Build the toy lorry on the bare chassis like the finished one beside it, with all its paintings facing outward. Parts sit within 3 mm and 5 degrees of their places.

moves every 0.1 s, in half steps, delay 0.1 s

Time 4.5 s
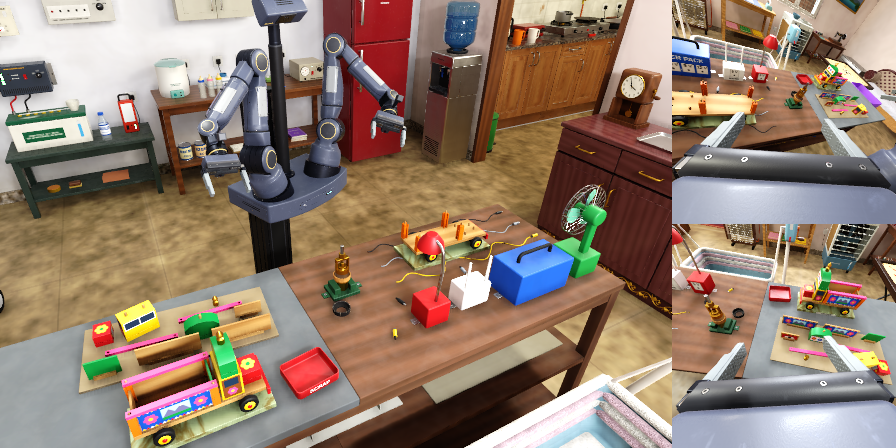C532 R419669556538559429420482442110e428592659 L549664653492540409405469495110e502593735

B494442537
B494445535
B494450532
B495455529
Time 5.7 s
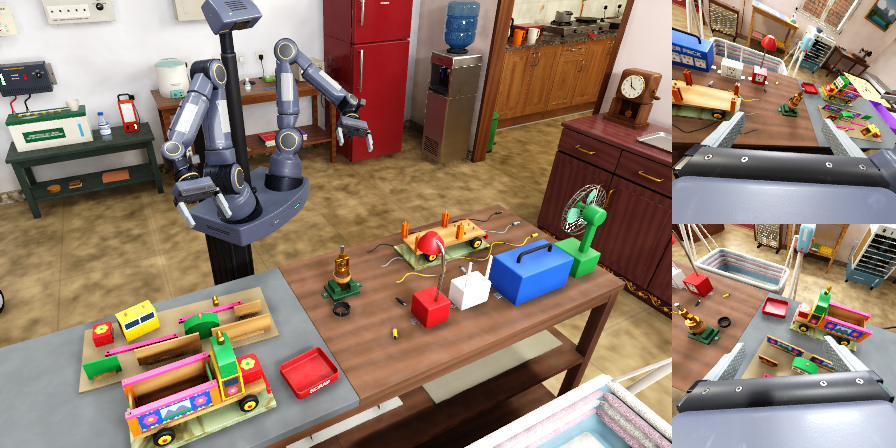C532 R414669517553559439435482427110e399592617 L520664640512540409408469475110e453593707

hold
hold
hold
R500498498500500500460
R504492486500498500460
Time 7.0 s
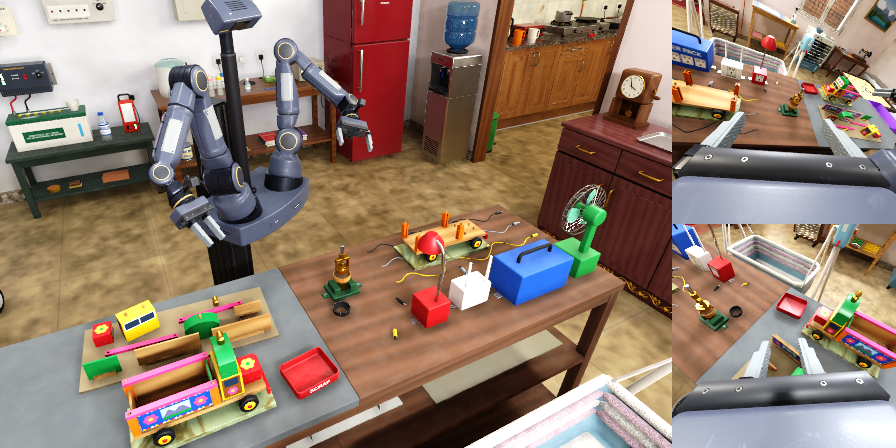C532 R420681503567565464463487408028e391592578 L520664640512540409408469475110e453593708

R517562465508464506500
R517562467506464506500
R515562469506464506500
R515566471506462508500
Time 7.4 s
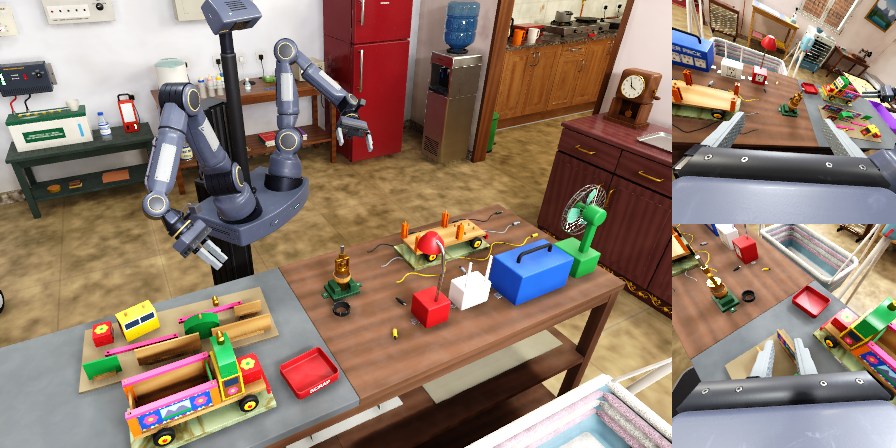C532 R423695495571569487490492401028e392600554 L520664640512540409408469475110e453593708

R515566471506464508500
R515568473506464510500
R515566475504464510500
R513564480502466508500
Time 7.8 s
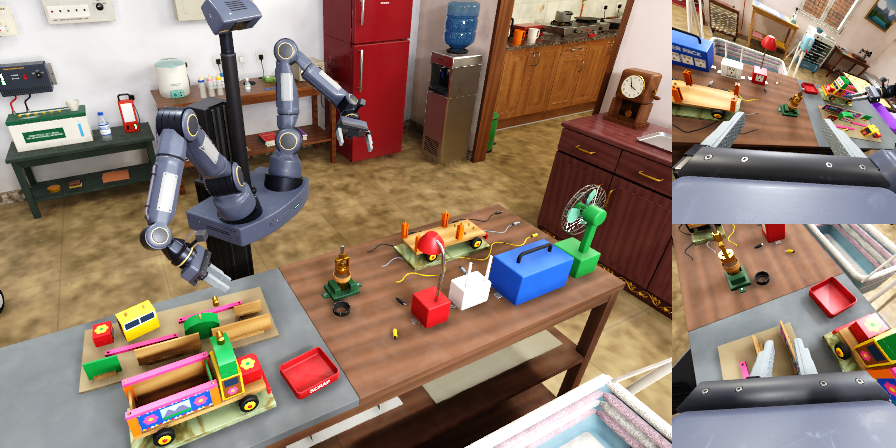C532 R426707490568573507513496401028e394609541 L520664640512540409408469475110e453593708

R511558484502472508500
R512548490502480506500
R512540494500486504500
R508532498
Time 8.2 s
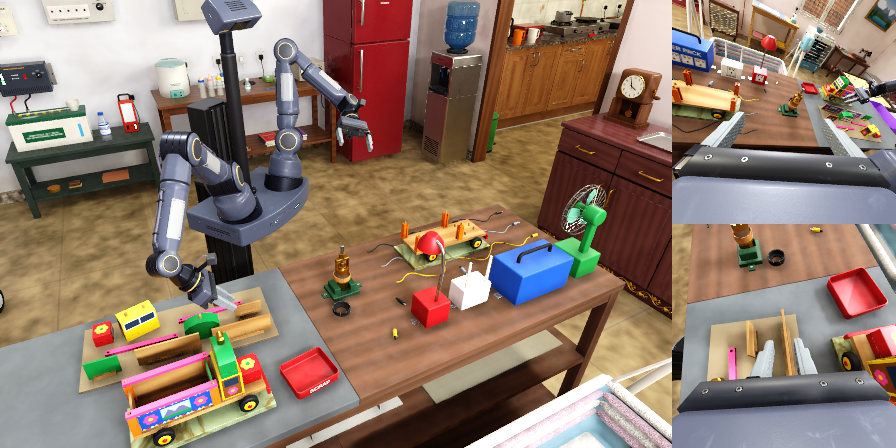C532 R429720486561576522534500406028e397620529 L520664640512540409408469475110e453593708

R506522502
R502510502500500500500
R500502502
hold
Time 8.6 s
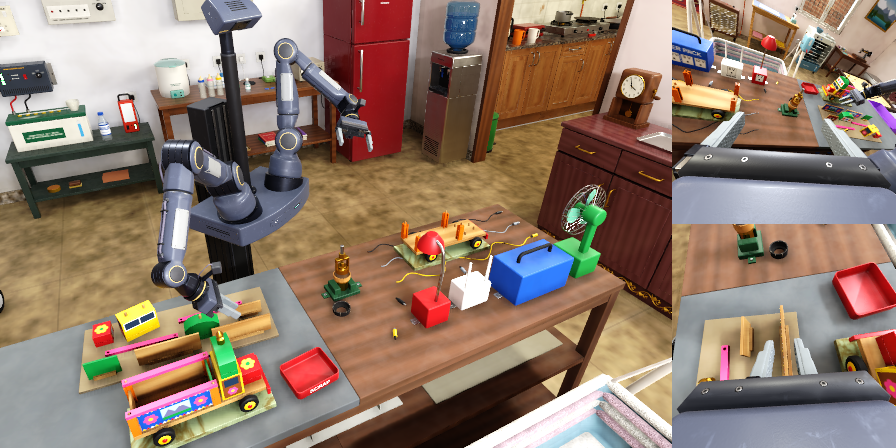C532 R431725485560577524537500407028e399624526 L520664640512540409408469475110e453593708

hold
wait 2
R498496502
R498496504
hold
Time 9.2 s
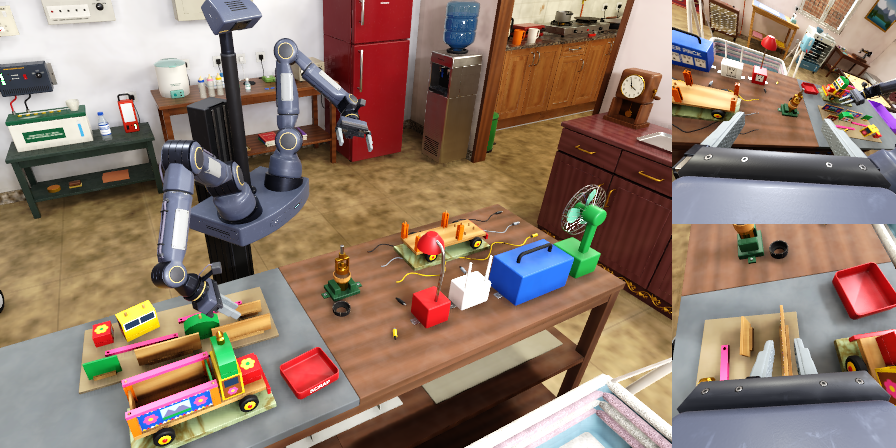C532 R431725485559577524537500407028e399624526 L520664640512540409408469475110e453593708

hold
hold
R506510504e494506496
R514524508498498500500
R520544511
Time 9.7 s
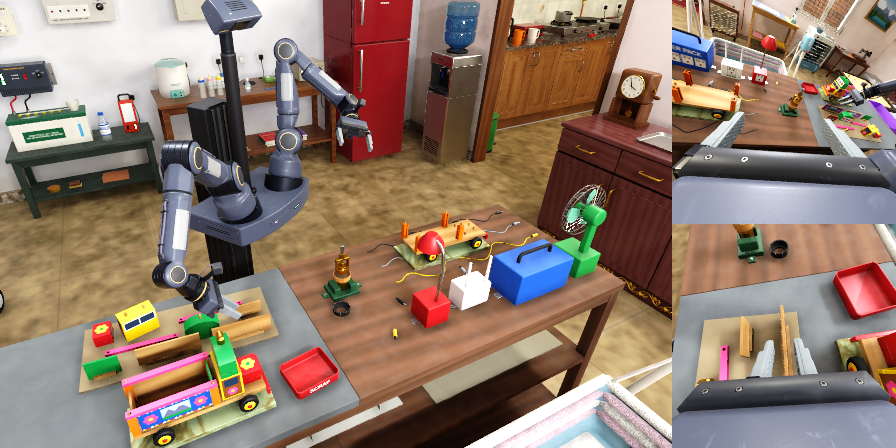C532 R432728486559577524538500407028e398625525 L520664640512540409408469475110e453593708

R524554511
R518548509
R512534508
R508524506
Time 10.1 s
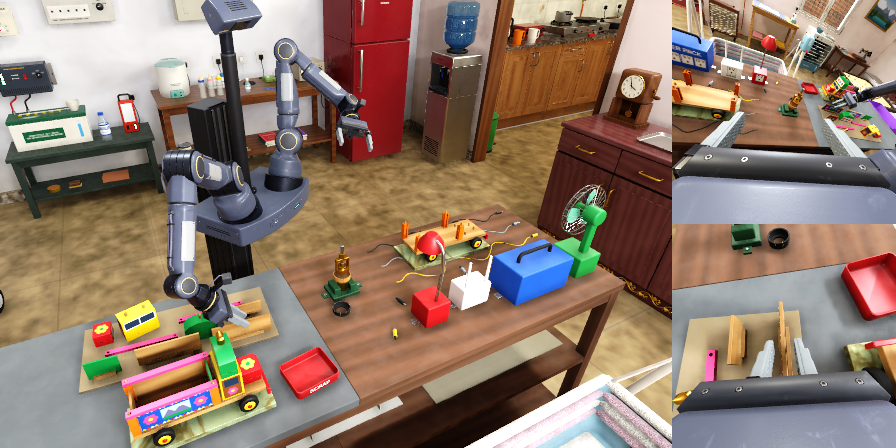C532 R436737488559577524538500408028e399629522 L520664640512540409408469475110e453593708

R506518504
R504510504
hold
hold
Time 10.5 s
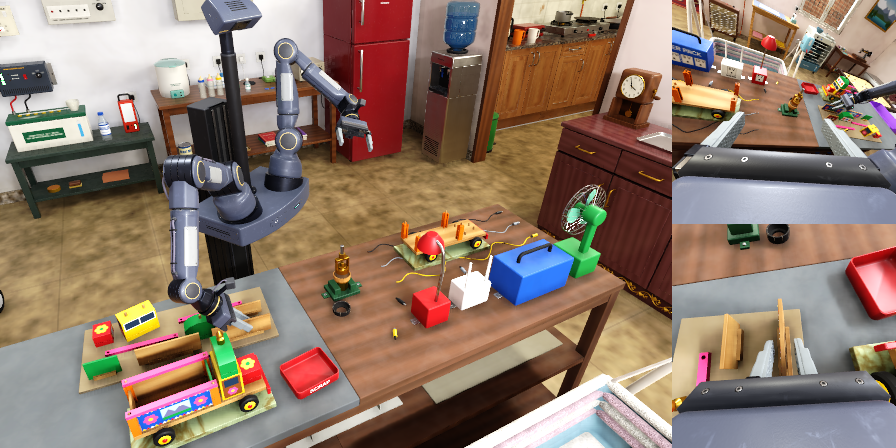C532 R437741488559577524538500408028e400632520 L520664640512540409408469475110e453593708

R498498502500500500472
hold
hold
hold
hold
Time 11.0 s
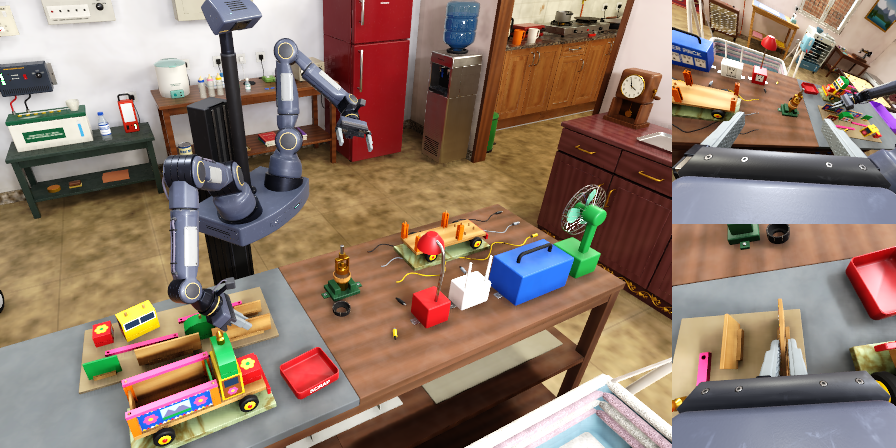C532 R437741488559577524538500408006e400632520 L520664640512540409408469475110e453593708

hold
R500496502
R500490502
R500480502
R498466502
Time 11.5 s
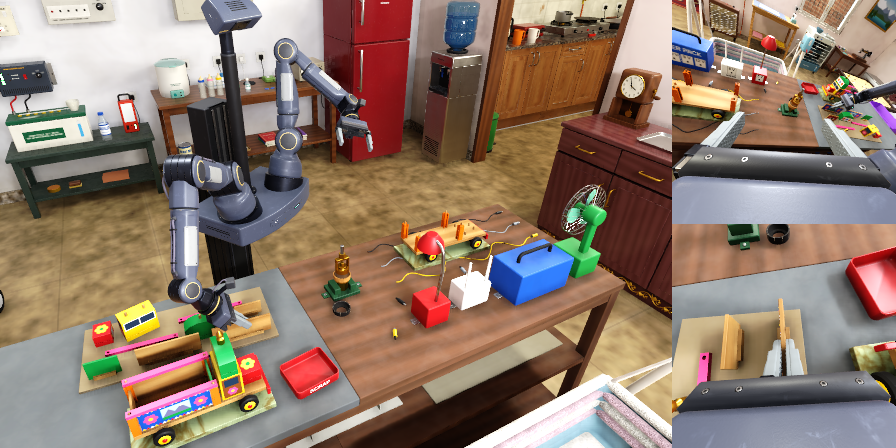C532 R437740488559577524538500407005e400632520 L520664640512540409408469475110e453593708

R498454502
R500454502
R500460502
R500476502
